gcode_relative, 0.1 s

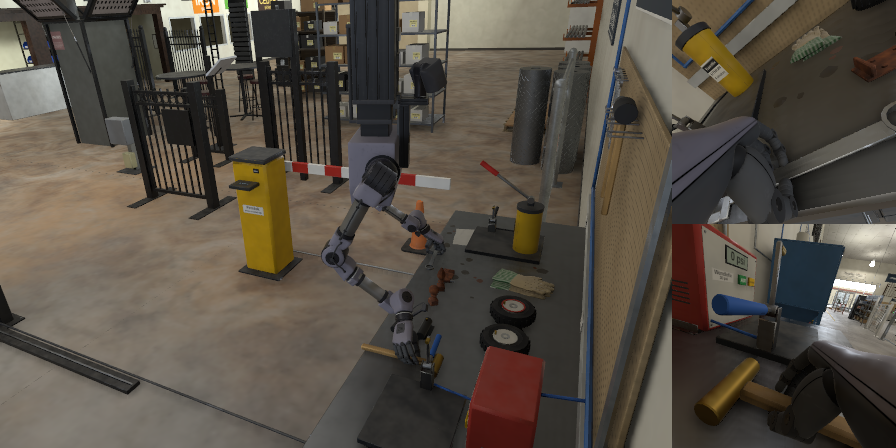R 194 -406 22, 40 -26 -88, -24 -95 18, 23, tips 15 24 124, 22 63 126, 5 61 126, -12 61 122, -31 61 110. L 233 436 -3, 0 0 -100, -100 -5 0, 7, tips 16 -30 107, 22 -59 109, 5 -43 73, -11 -40 65, -27 -37 59. Base. Camera 267 -1780 1196, -22 88 -42, 97 22 -5

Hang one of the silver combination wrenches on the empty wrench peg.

T1 G91 G1 X0.0 Y0.0 Z0.0 A0.0 B0.0 C0.0 S5.5
T1 M100 (thumb) 1.0 12.0 -4.0
T1 M100 (index) -1.0 -6.0 -2.0
T1 M100 (middle) 0.0 -3.4 -0.7
T1 M100 (ring) -0.1 1.0 -0.8
T2 G91 G1 X0.0 Y0.0 Z0.0 A0.0 B0.0 C0.0 S0.0
T2 M100 (thumb) 0.2 -1.7 -0.2
T2 M100 (index) 0.0 1.4 0.1
T2 M100 (middle) 0.0 -0.1 -1.6
T2 M100 (ring) 0.0 0.0 -1.0
